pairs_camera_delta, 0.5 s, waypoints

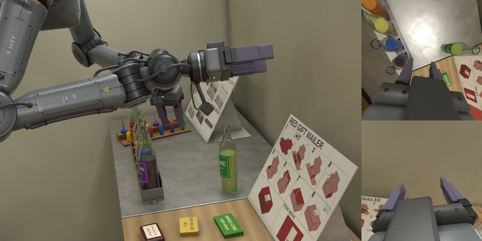R 173 -128 1091, 99 -13 -1, -3 -16 -99, 94. L -26 2 1653, 19 81 55, 92 5 -39, 44. Base. Camera 788, -9 -94 -32

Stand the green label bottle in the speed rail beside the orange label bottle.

R: position x=+0 y=+0 z=+0 | L: position x=+169 y=-12 z=-2 rotation rx=-7.5 ry=-16.4 rz=-4.2 | base forward=+0 left=+0 turn_left=+0.0
